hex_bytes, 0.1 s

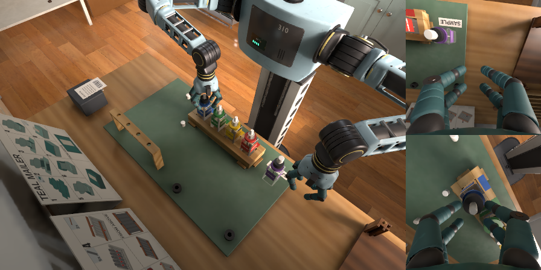R 13 715 639, 0 100 1, 98 0 18, 38, tips 19 -28 131, 19 27 131, -19 27 131, -19 -27 131. L 275 633 268, 0 100 0, 76 0 -65, 24, tips 18 20 131, 19 -20 131, -19 -20 131, -19 20 131. Base. Camera 1659, 0 83 56, 100 -1 0

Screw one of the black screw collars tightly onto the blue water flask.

8058147FA7FD80C6FCA7A800800800800800800800800800800800800800800800800800800C90800800800800800800800800800800800800800800800
